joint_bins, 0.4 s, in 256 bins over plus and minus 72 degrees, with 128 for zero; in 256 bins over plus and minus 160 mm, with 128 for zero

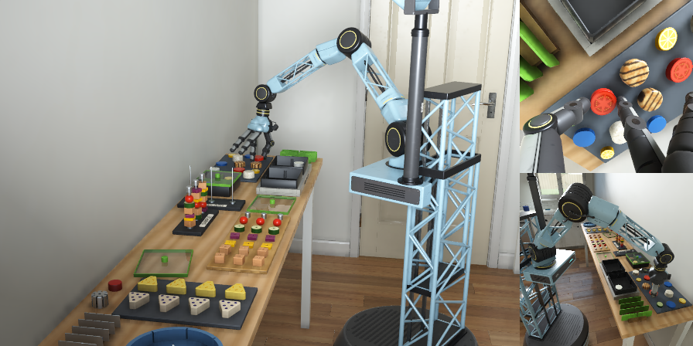R joints 27 46 37 89 -22 51 -67, 806 -3 934, 3 15 -99, 17 97 16, 44, tips 0 -40 175, 30 126 155, 0 28 192, -30 126 155. Torso joints 477. Base. Camera -1099 2315 1688, 61 -75 -27, -77 -63 0

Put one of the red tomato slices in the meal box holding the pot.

128 128 128 128 128 129 128 43 128 131 127 128 128 128 128 126 128 128 128 128 128 128 128 128
